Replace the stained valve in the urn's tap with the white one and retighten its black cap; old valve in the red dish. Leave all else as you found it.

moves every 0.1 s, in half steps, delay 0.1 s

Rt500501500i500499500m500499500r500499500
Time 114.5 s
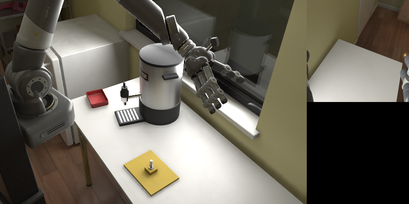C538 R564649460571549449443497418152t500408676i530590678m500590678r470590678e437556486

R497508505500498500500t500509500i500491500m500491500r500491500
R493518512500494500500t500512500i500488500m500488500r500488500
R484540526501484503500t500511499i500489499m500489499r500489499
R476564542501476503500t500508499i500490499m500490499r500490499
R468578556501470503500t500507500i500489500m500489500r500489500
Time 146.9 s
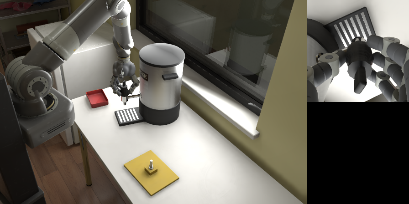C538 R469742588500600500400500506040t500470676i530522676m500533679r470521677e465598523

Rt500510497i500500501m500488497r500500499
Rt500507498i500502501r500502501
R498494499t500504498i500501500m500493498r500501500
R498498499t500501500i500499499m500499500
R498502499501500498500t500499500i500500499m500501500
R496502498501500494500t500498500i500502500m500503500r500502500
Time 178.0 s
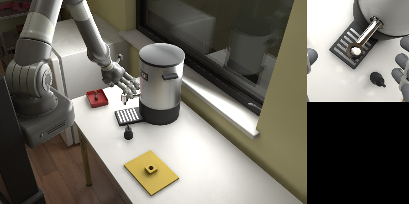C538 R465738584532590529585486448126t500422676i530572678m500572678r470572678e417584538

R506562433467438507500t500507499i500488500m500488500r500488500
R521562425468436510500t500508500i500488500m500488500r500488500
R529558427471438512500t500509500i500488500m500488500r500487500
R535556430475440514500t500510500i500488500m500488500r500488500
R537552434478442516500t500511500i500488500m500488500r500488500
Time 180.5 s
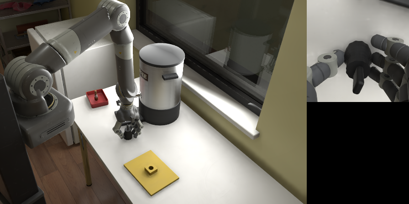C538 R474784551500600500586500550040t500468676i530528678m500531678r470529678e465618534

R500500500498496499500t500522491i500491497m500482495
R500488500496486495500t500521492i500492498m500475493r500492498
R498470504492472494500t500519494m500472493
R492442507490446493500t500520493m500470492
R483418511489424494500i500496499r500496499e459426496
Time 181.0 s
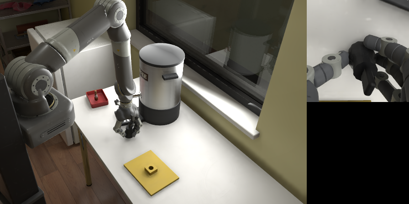C538 R474781551503600497580499560037t500476673i530517675m500536678r470517674e461615537

R476406515488414498500t500518493m500471492e468420479
R476404519488408501500t500516495i500498500m500477495r500498500e479420466
R475406521489406503500t500514496i500499500m500479495r500499500e500426448
R478408525492408507500t500513496m500476494e517436437
R483418532493410510500t500511497i500500499m500480496r500499500e524452438
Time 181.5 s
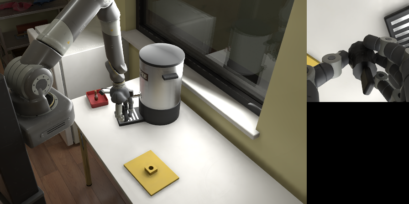C538 R468756556509599493509506599038t500475674i530517675m500536679r470517675e453594530

R488426539493414510500t500508497i500501500m500482496r500501500e527468444
R491438547495418509500t500507498i500502501m500483497r500502501e530484452
R496446554497420510500t500507498i500502501m500482496e538498459
R501452562499422511500t500505499i500503501m500480495r500503501e539510469
R507460569502424510500t500507499i500501501r500501501e535520480
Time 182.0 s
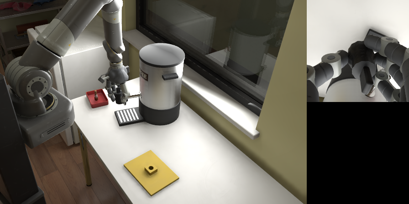C538 R465737567506600495432508573038t500474675i530518676m500536679r470519676e460586516

R508466574503424508500t500507498m500483496e544534485
R509474568503430506500m500482496e541538490
R513484557503444506500t500508498i500501500m500486497r500501500e530534498
R511502535503466504500t500507498m500487497
R509514516502486501500t500506498i500502500r500502500
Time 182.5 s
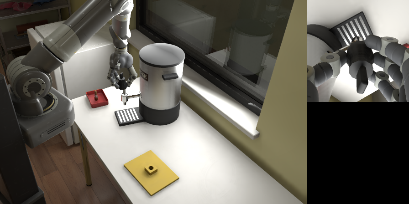C538 R467728586501600499401501515039t500471676i530520677m500533679r470520677e471593513

Rm500488497
R503502499m500485496
Rt500508498i500499500m500484496r500499500
R500500500t500510497m500483496r500498500
R499502502t500512497i500498500
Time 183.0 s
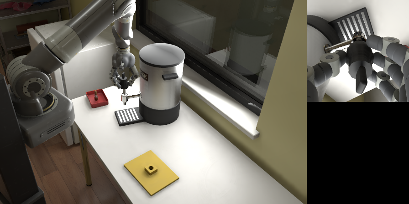C538 R469730588500600500400500509039t500471676i530521677m500533679r470522677e472596513

R499514502
R501530503501500503500t500511497m500484496
R502540501t500509498m500486497
R501544498500500500500t500507498i500501500m500487497r500501500
R498534499t500505499i500502500r500502500
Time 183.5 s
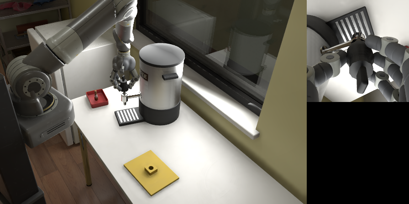C538 R469736588499600500400499509039t500472676i530520677m500533679r470520677e473600515

R498522499i500503500m500488497
R502514501t500504499r500502500
R502512501t500505499m500487497
R501512498t500507498i500499500m500484496r500499500
Rt500510497i500498500r500498500
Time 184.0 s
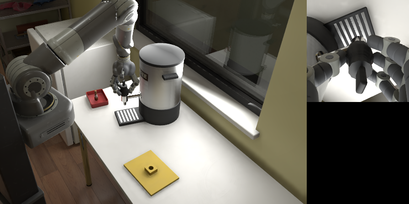C538 R469742588500600500400500509039t500470676i530522677m500533679r470522677e474604518

Rt500512497i500497500m500484496
hold
R498504499500508500500t500510497i500499500m500486497
R498504499500544500500t500509498i500501500m500487497
R496504498500578500500t500507498m500488497r500501500
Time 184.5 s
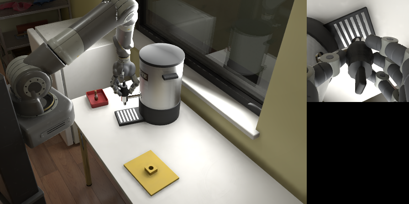C538 R469742588500600500401500511038t500471676i530520677m500532679r470520677e474604518

R496504495498596499500i500502500e451470533
R496502498500604500500t500506498r500502500
R496502498501606498500t500507498m500486497r500501500e453476529
R496502495501604498500t500511497i500499500m500485497r500499500
R495502497501604498500t500514496i500497499m500483496r500497499
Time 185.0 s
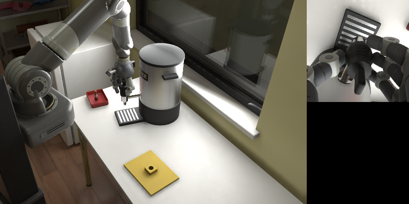C538 R468742588501600501446500584039t500470676i530522677m500532678r470522677e463597524

R495502497503606499500t500514496
R494502499503606499500
R496504500502608501500t500512497m500485497
R495504502502610501500t500510497
R496502503502610501500t500509498i500501501m500485497r500501501
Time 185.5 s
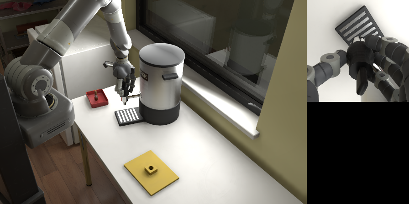C538 R468743588502600501544498590038t500472676i530519676m500533679r470519676e452593531

R496502503502610501500t500508498m500486497
R496504503502608501500i500502501
R499504502502610501500t500506499r500501500
R499502502502610501500t500505499m500489497e467502519
R499504502502604501500t500502499m500495499
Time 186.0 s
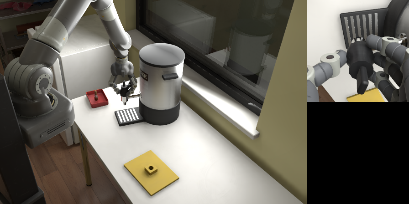C538 R467743588502600501600498505039t500471676i530521677m500533679r470521677e441592537

R499504502503594499500t500500499m500501500
R498502499504562497500t500498500i500502500m500502500r500502500
R499502497504520493500t500497500i500503500m500503500r500503500
R500502496502470488500t500496500i500504500m500504500r500505500
R500500496499428484500t500491500i500512501m500506500r500512501
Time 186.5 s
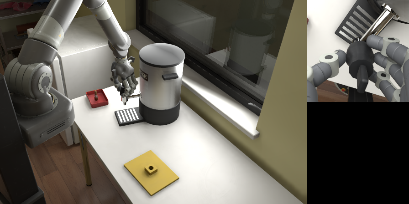C538 R467743589505600502581497442043t500469676i530522677m500536679r470522677e433592540

R499500497493404487500t500491500i500512501m500502499r500511501
R500500500489394492500t500494500m500498499r500509501
R502500501488392493500t500499500i500505500
R500500500487392495500
R500498500486390497500
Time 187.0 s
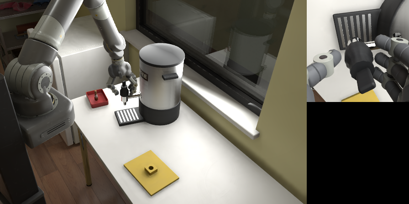C538 R468743588513599504595487527054t500461676i530535678m500538678r470535678e436591538

R500500500486392497500m500499500
R502500501487392495500
R500500500487392495500
R500500500488396498500e549508476
R501500498487402502500
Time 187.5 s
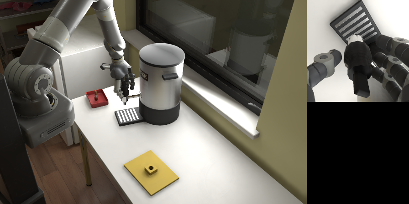C538 R467743588512599504521493598052t500461676i530536678m500537678r470536678e446591533

R503500499487406502500
R500500500489410503500
R499500502491412504500e553522472
R502500501493412505500
R504500500493410505500m500499500
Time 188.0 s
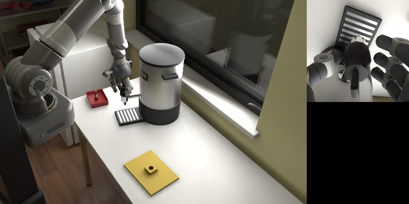C538 R467743588507600502435503576052t500461676i530536678m500537678r470536678e460596526

R501502498493410505500t500505500i500496500m500495500r500496500e550530470
R502500501494416506500
R504500500496432507500t500505500i500496500m500495500r500496500
R502500501500464504500t500499500i500496500m500496500r500496500
Rt500505499i500498500r500498500
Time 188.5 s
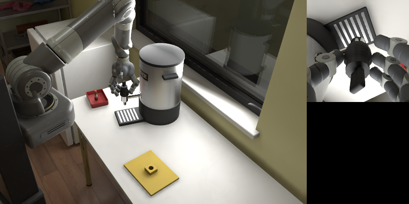C538 R468743588500600500400500506043t500466676i530533678m500532678r470532678e472603520

R500500500500500500500t500516495i500493498m500492498r500493498
Rt500526491i500489497m500487496r500489497
Rm500486496
R496498500500516500500t500519494m500484496r500493499
R494498499500552500500t500514496i500499500m500486497r500499500e493494505
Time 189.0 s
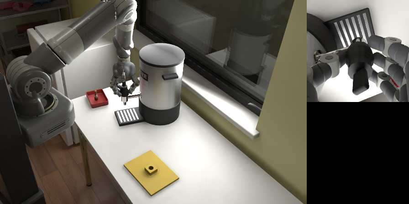C538 R469743588500600500400500502038t500472674i530522675m500533678r470521675e472603519

R494500499500584500500t500509498i500503501m500489498r500503501e475482516
R494500499501598498500t500505499i500505502m500491499r500505502
R494500499499602497500t500503500i500506502m500492499r500506502
R496500500501602498500t500502500i500505502m500494499r500505502
R496500498501602498500t500501500i500504501m500495499r500504501
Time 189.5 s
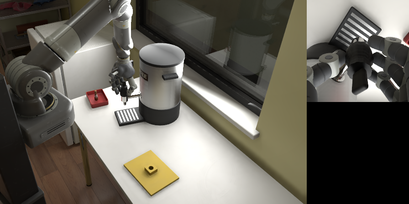C538 R468743588500600500428500569039t500470676i530525677m500532678r470524677e466599523

R496500498501604498500r500503501
R496502500503606499500t500501499i500502500m500496499
R496502498503606499500
R496500498503610499500t500502500m500494499
R497500501502610501500t500504499i500499500m500492498r500499499
